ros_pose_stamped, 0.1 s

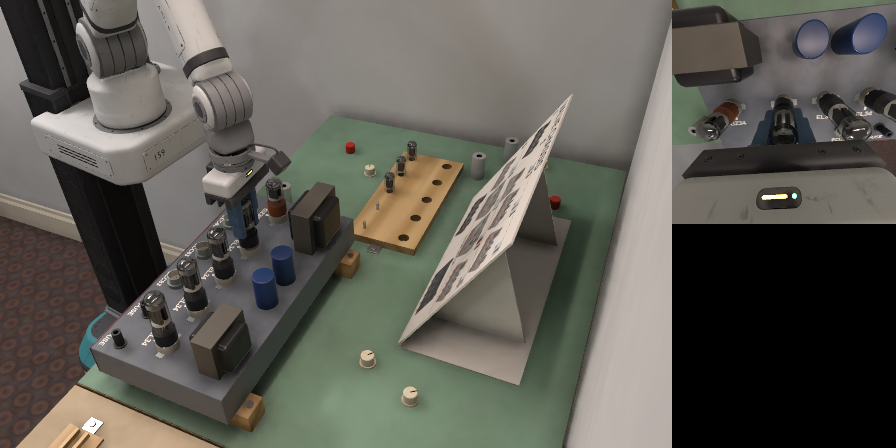R 521 -170 147, 0 0 -100, 15 -99 0, 27. Base. Camera 1132 -745 795, -47 63 -62, 83 56 -6
pose: {position: {x: 0.5206, y: -0.1698, z: 0.1473}, orientation: {x: 0.997, y: 0.073, z: 0.000, w: 0.000}}
gripper: {position: 0.0272}
base: {forward: 0.0000, left: 0.0000, turn_left: 0.000}

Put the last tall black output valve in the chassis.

pose: {position: {x: 0.5216, y: -0.1699, z: 0.1321}, orientation: {x: 0.997, y: 0.073, z: 0.001, w: 0.000}}
gripper: {position: 0.0000}
